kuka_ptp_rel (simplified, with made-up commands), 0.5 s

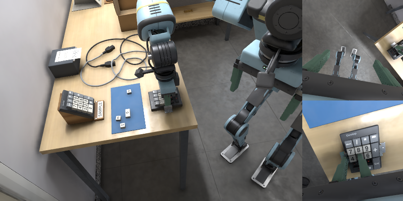R joints -23 129 41 122 99 -62 94, 440 -279 41, 0 0 -100, -58 -82 0, 26. L joints 150 15 -88 96 -63 96 -97, 432 13 271, 0 0 -100, 0 -100 0, 110. Torso joints 328. Base. Camera 787 105 663, -37 -52 -77, -73 68 -10

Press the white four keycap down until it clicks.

R: PTP_REL {A1 -0.87, A2 2.85, A3 1.36, A4 -1.49, A5 1.48, A6 0.41, A7 0.85}
